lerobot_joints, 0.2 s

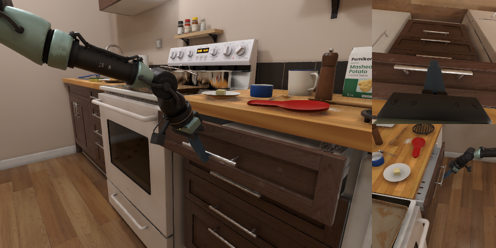R joints 42 -10 -29 81 3 -40 -16, 450 -34 792, 54 -2 -84, 2 100 -2, 0. Torso joints 800. Camera 62 -409 1027, 63 73 -25, 76 -65 0
{"j1.pos": 42.3, "j2.pos": -10.1, "j3.pos": -28.6, "j4.pos": 80.5, "j5.pos": 3.2, "j6.pos": -39.9, "j7.pos": -16.5, "grip.pos": 0, "t1.pos": 799.7}

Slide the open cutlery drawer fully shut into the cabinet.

{"j1.pos": 39.8, "j2.pos": -1.3, "j3.pos": -32.7, "j4.pos": 69.8, "j5.pos": 6.1, "j6.pos": -30.1, "j7.pos": -11.1, "grip.pos": 0, "t1.pos": 799.7}
